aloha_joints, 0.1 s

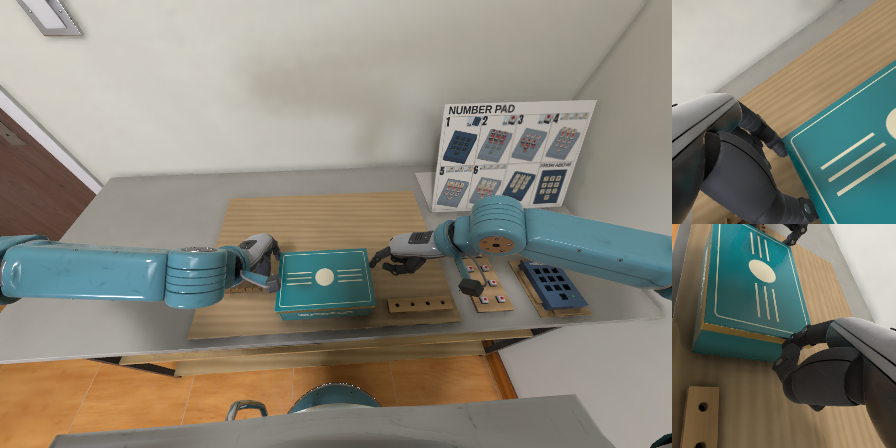R joints 59 62 -73 129 61 -55 14, 374 -162 882, -8 -2 -100, 58 81 -7, 0, tips 33 78 94, 29 110 121, 5 40 64. L joints 80 47 -103 136 24 -76 103, 399 113 883, 0 -19 -98, -100 1 -1, 32, tips 15 -14 125, 15 -79 125, 7 -43 74. Torso joints 302. Base. Camera 146 -5 1351, 62 -4 -78, -6 -100 0
[1.389, 0.816, -1.792, 2.369, 0.414, -1.321, 1.804, 0.33, 0.015, -0.014, 0.125, 0.015, -0.079, 0.125, 0.007, -0.043, 0.074, 1.038, 1.076, -1.275, 2.260, 1.071, -0.958, 0.243, 0.00, 0.033, 0.078, 0.094, 0.029, 0.110, 0.121, 0.005, 0.040, 0.064, 0.302, 0.000, 0.000, 0.000]

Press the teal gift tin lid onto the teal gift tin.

[1.386, 0.813, -1.792, 2.371, 0.411, -1.315, 1.806, 0.32, 0.020, -0.014, 0.124, 0.017, -0.078, 0.125, 0.007, -0.043, 0.074, 1.039, 1.069, -1.277, 2.259, 1.074, -0.957, 0.239, 0.00, 0.033, 0.078, 0.094, 0.033, 0.120, 0.116, 0.005, 0.040, 0.064, 0.302, 0.000, 0.000, 0.000]
